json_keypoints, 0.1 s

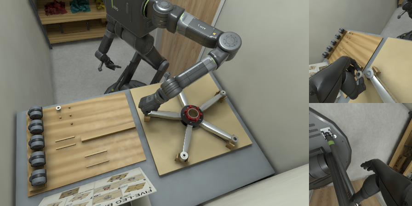R -42 -210 489, -65 53 -54, 3 -69 -72, 96, tips 15 -12 123, 21 106 124, 4 106 125, -12 107 122, -28 104 102. L 284 435 941, -5 15 -99, -62 77 15, 3, tips 18 -33 106, 19 -58 108, 7 -45 63, -10 -43 56, -22 -42 51. Base. Camera 687 720 1776, -46 -30 -84, -68 73 11
{"right": {"points": [35.9, -274.4, 553.3, -44.2, -170.4, 530.5, -40.2, -250.4, 446.6], "thumb": [15.1, -12.1, 123.1], "index": [21.1, 105.7, 124.2], "middle": [4.0, 106.4, 125.3], "ring": [-12.5, 106.7, 121.6], "little": [-28.0, 104.4, 102.2]}, "left": {"points": [290.8, 416.7, 1059.3, 277.0, 443.7, 942.6, 291.4, 425.9, 939.1], "thumb": [17.9, -33.2, 106.3], "index": [19.2, -57.8, 108.2], "middle": [6.6, -45.2, 62.8], "ring": [-9.9, -42.8, 55.9], "little": [-21.7, -41.5, 50.7]}, "base": [0.0, 0.0, 0.000]}

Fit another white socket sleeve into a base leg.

{"right": {"points": [36.3, -274.6, 552.9, -43.9, -170.5, 530.4, -40.0, -250.4, 446.4], "thumb": [14.9, -12.0, 123.1], "index": [21.1, 105.6, 124.3], "middle": [3.9, 106.3, 125.3], "ring": [-12.6, 106.7, 121.6], "little": [-28.2, 104.3, 102.2]}, "left": {"points": [289.3, 419.0, 1056.1, 276.4, 445.3, 939.3, 288.8, 429.9, 936.2], "thumb": [17.9, -39.1, 103.5], "index": [20.3, -49.2, 103.7], "middle": [6.6, -44.4, 63.5], "ring": [-10.1, -43.0, 55.7], "little": [-21.3, -41.5, 50.6]}, "base": [0.0, 0.2, 0.000]}
